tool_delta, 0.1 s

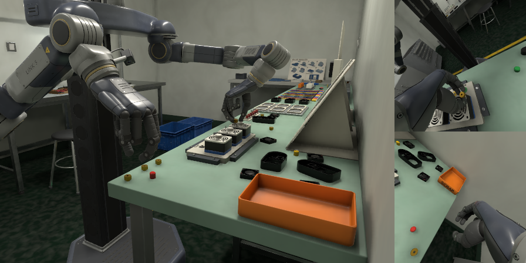R -111 168 484, 0 100 0, 88 0 -47, 23, tips 15 28 124, 24 66 126, 6 66 125, -10 40 66, -22 39 59. L 136 198 919, 0 100 0, 96 0 -27, 14, tips 14 -33 124, 24 -62 125, 6 -61 125, -10 -43 56, -22 -42 51. Base. Camera 267, 0 26 97, 100 0 0

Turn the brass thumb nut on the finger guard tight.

R500500500500500500501t500500500i500500500m500500500r500500500l500500501 L499500500499500463499t500499500i500499500m500500500r500501500l500500500 B500500500
